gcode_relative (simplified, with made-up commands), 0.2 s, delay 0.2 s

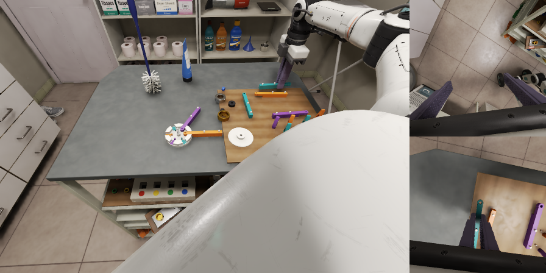R 392 -702 43, 0 0 -100, -80 60 0, 11. L 388 483 222, 0 0 -100, 0 -100 0, 128. Base. Head -42 50. Camera 127 -52 474, 47 -43 -77, -67 -74 0

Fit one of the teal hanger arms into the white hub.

T1 G91 G1 X13.8 Y41.8 Z2.9 A-0.1 B0.0 C-6.0 S0.1
